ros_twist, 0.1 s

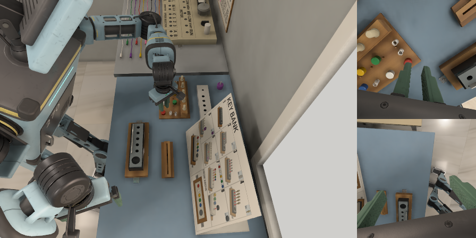R 394 -331 305, 0 -1 -100, -87 -50 0, 110. L 452 160 102, -1 0 -100, -61 -79 0, 19. Base. Camera 609 -436 920, -9 55 -83, 98 19 2

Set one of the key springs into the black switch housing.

right_twist: {linear: {x: 0.000, y: 0.000, z: 0.000}, angular: {x: 0.00, y: 0.00, z: 0.00}}
right_gripper: {position: 0.110}
left_twist: {linear: {x: 0.054, y: 0.089, z: -0.042}, angular: {x: -0.02, y: -0.03, z: 0.36}}
left_gripper: {position: 0.019}
cmd_vel: {linear: {x: 0.000, y: 0.000}, angular: {z: 0.00}}
